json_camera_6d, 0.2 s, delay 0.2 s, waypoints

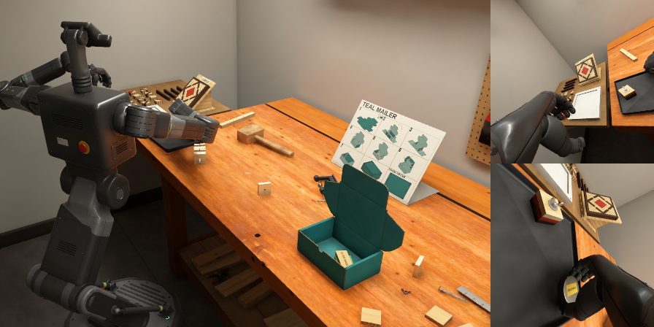R -246 -131 2221, 35 82 45, -3 -47 88, 50, tips 15 14 125, 21 81 125, 4 78 125, -13 84 122, -27 83 109. L -657 -348 2118, 12 75 65, -44 63 -64, 49, tips 15 -15 125, 21 -78 126, 4 -78 126, -13 -80 122, -27 -82 110. Base. Camera 934, 0 -89 -46
{"right": {"position": [-0.246, -0.131, 2.221], "rotation": [-0.935, 0.322, 0.146, -0.025, -0.474, 0.880], "gripper": 0.050, "thumb": [0.015, 0.014, 0.125], "index": [0.021, 0.081, 0.125], "middle": [0.004, 0.078, 0.125], "ring": [-0.013, 0.084, 0.122], "little": [-0.027, 0.083, 0.109]}, "left": {"position": [-0.657, -0.348, 2.118], "rotation": [0.889, 0.207, -0.409, -0.441, 0.627, -0.642], "gripper": 0.049, "thumb": [0.015, -0.015, 0.125], "index": [0.021, -0.078, 0.126], "middle": [0.004, -0.078, 0.126], "ring": [-0.013, -0.080, 0.122], "little": [-0.027, -0.082, 0.110]}, "base": [0.000, 0.000, 0.000]}

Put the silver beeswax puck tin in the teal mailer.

{"right": {"position": [-0.246, -0.129, 2.221], "rotation": [-0.932, 0.332, 0.146, -0.025, -0.459, 0.888], "gripper": 0.049, "thumb": [0.015, 0.013, 0.125], "index": [0.021, 0.076, 0.125], "middle": [0.004, 0.079, 0.125], "ring": [-0.013, 0.084, 0.122], "little": [-0.027, 0.077, 0.109]}, "left": {"position": [-0.657, -0.348, 2.118], "rotation": [0.889, 0.208, -0.408, -0.441, 0.628, -0.641], "gripper": 0.050, "thumb": [0.015, -0.015, 0.125], "index": [0.021, -0.079, 0.126], "middle": [0.004, -0.079, 0.125], "ring": [-0.013, -0.080, 0.122], "little": [-0.027, -0.082, 0.110]}, "base": [0.000, 0.000, 0.000]}
